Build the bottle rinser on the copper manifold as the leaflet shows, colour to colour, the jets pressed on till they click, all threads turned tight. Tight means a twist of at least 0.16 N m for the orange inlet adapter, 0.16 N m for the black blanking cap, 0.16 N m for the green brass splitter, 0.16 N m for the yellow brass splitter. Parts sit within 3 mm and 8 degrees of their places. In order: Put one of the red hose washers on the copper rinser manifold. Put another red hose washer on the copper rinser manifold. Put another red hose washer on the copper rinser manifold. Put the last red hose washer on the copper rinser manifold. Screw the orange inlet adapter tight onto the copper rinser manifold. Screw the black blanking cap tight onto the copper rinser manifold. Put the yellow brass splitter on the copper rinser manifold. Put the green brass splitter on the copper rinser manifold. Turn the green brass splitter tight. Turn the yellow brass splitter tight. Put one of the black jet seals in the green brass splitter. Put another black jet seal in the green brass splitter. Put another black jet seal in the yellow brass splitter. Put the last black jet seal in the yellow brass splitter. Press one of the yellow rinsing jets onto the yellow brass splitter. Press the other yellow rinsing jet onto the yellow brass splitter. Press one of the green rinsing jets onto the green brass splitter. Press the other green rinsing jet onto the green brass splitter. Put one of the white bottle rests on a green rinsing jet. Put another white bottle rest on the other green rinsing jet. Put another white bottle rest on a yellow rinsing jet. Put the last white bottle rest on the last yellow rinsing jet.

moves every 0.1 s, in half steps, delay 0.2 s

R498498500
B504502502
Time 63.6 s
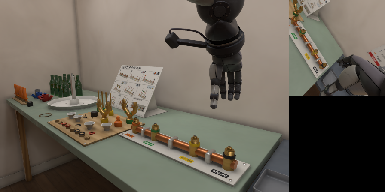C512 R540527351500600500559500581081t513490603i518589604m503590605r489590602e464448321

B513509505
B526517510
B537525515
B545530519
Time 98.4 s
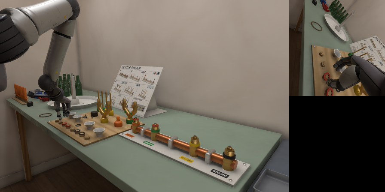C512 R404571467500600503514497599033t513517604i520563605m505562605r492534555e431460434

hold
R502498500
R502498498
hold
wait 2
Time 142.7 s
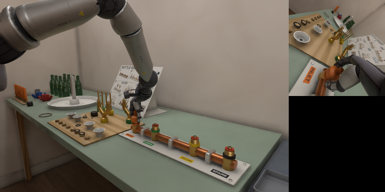C512 R490567444500600501461499592042t513512604i519566605m505567606r492534556e476468381

Rt500504500i500495500m500494500
Rt500504500i500495500m500494500
Rt500504499i500497499m500497498
Rt501515497i499493498m500493497r500500498
Rt502526493i499488497m500488495
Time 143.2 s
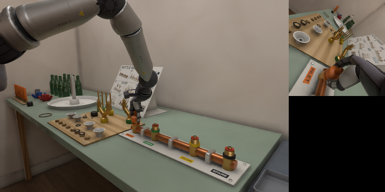C512 R490566444499600501461499592033t512516605i520561606m505560606r492534556e476468381

Rt503528491i499486496m500487495r500500497
R498496500500504500500t503528491i499485496m500485495
R498496498500522500500r500500498
R496498496500548500500r500500498
R496498494500580498500r500500498
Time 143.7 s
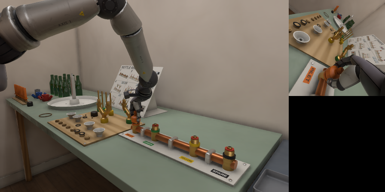C512 R490567444499600501461499592030t512518604i520561605m505560605r492534553e476468381

R496496494500608498500
R496496492500624500500t505527491r500500498
R496496494500630500500e511534450
R494498496500630500500
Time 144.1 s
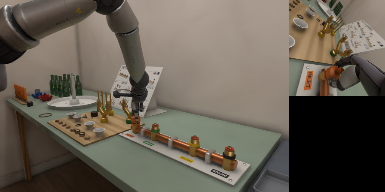C512 R490567444500600501503499600030t511518604i521561605m506560606r492534550e476466375

R494498496498630500500i497484496m499484494r500501498
R492498500500630500500
R490498502500632498500
R490500502500632498500
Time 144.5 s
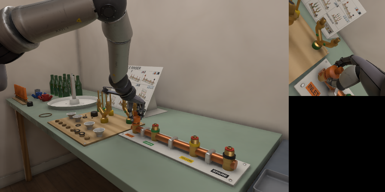C512 R490567443501600501574499567030t513519604i521561605m506560606r492534549e478472371

R490500502500632498500r500501499
R490500502500630500500
R492500504500630500500
R494498504500630500500
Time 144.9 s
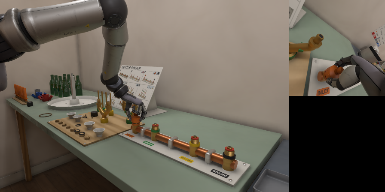C512 R490567443501600500600499493030t514518604i520561605m505560606r492535547e476473389

R494498504500632500500
R496498504500632500500
R498498502500630500500
R500498502500630500500
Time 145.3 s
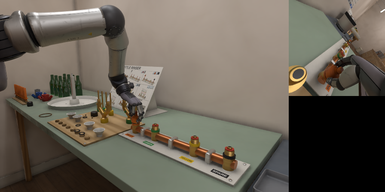C512 R490567443501600499563499423030t514518604i520561605m505560605r492536547e473478402

R500498502500628500500t501527491
R500498500500628500500
R502498500502628500500
R500498500502630500500
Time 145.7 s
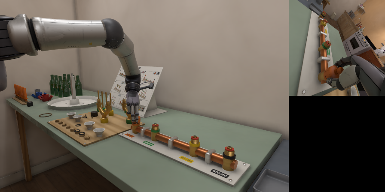C512 R490567444500600498487498401030t514518604i520561605m505560605r492536547e472486408

R500498500500630500500
R500498500500630500500
R498498500500630500500
R496498500500630500500
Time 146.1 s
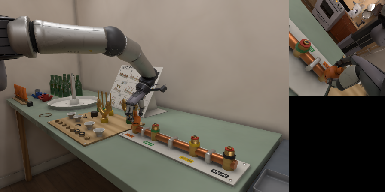C512 R490567444499600500420499440030t513518604i520561605m505560605r492536547e474492404

R496498500500630500500
R496496502500630500500
R494496502500630500500
R494496504502628500500
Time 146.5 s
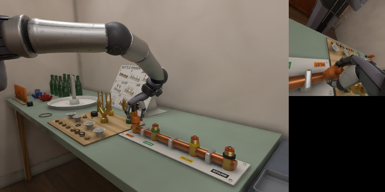C512 R490567444499600500401499517030t512518604i520561605m505560605r492536547e479490388

R494496504502624500500
R498498502502608500500t506529491i499487497m499486495
R502500500502588500500e491492444
R504500500502556500500t512529491i498489497
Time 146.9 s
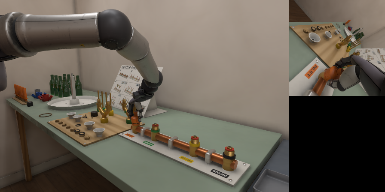C512 R490567444500600500443500582029t508517604i520559605m506559605r492536547e480487368

hold
Rt515529490m499485494
R504500500
Rt517529490
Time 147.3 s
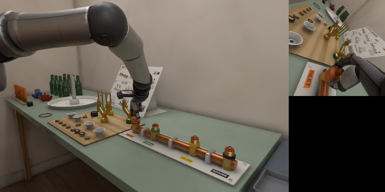C512 R490567444500600501479499598029t504518604i521558605m506560606r492536547e479486360

Rt513522494i498491498m499488496
Rt504507499i499496499m500496499
Rt498499500i499499500m500501500
Rt498497500i499501500m501503500
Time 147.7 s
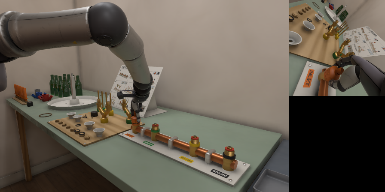C512 R490567444500600501479499598029t506518604i522559605m505560606r492536547e479486360

Rt499496500i499502500m500504500
Rt500496500i500503500m500504500
Rt504492500i499509499m500508499r500499504
Rt506495500i499509499m500505499r500498505
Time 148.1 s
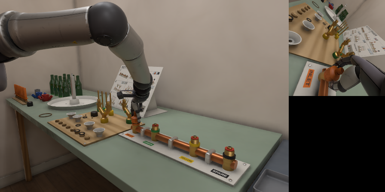C512 R490567444500600501480499598035t504515604i521562606m505563606r492536547e479486360

Rt506497501i499506500m500503500r500498506
Rt504500500i499501500r500499505
Rt503501500
Rt502501500i500498500r500500502
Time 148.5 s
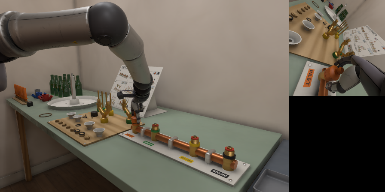C512 R490567444500600501480499598048t510509604i521570605m505569605r492534552e479486360

hold
Rr500500501
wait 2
R498496500500478500500t500497500i500503500m500502500
R498494500500452500500
R498490500500416500500t500498500
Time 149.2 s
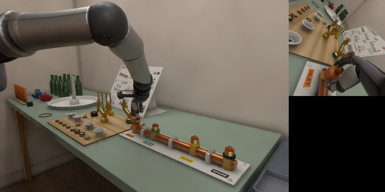C512 R490567444500600501480499598046t512510604i520568605m505569605r492534555e479486360

R498488502500392500500
R496484504502376502500
R496484504502370502500
R496484502500370502500
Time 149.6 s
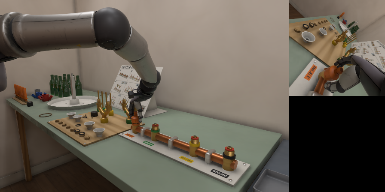C512 R491566443500600500441500581051t512508604i520571605m505571605r492534555e480488367

R496484500500370500500
R496484500500370498500
R496484500500368498500
R498484498498368498500
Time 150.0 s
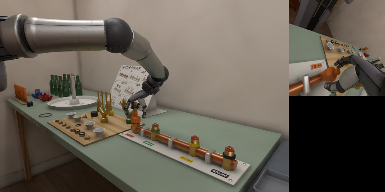C512 R490564444499600501401498514051t512508604i520571605m505571605r492534555e479489387

R500484498498370498500
R500482498498370498500
R500482498498370498500
R500484498498368498500
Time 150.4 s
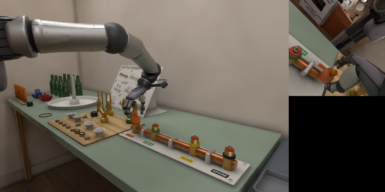C512 R490561444498600500422499438051t512508604i520571605m505571605r492534555e475489402

R500484498500370498500
R500484498500370498500
R498484498500370498500
R498484500500370500500
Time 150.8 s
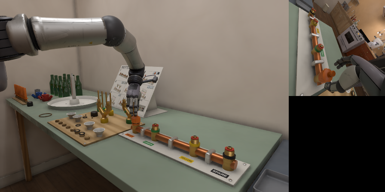C512 R490559444499600499492499400051t512508604i520571605m505571605r492534555e473483404

R498484500500372500500
R498484500500372500500
R492480500500376500500
R470460510500404500500
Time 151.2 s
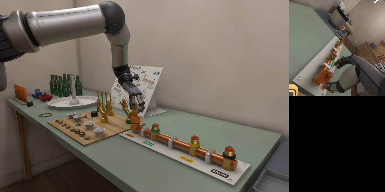C512 R490556444501600499566499425051t512508604i520571605m505571605r492534555e475475397

R442440521500436500500
R415444541500456500500
R397466554500460500500e483476538
R393488564500456500500e479486560
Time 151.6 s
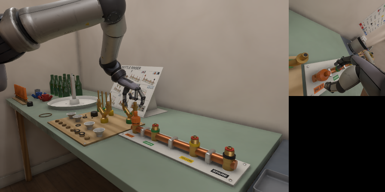C512 R486550445501600500598499479051t512508604i520571605m505571605r492534555e476469386

R397498570500452500500e477490566
R403502574500450502500e473492568
R409506575500450502500e471496566
R417508577500450502500e469500564
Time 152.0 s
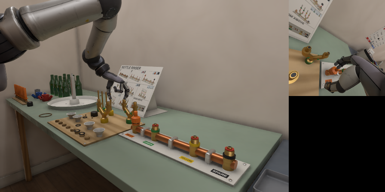C512 R468546456502600500600498506051t512508604i520571605m505571605r492534555e472465395

R421510579500450502500e469506562
R425510583500450500500e469510560
R429514587500450500500
R431520591502450500500
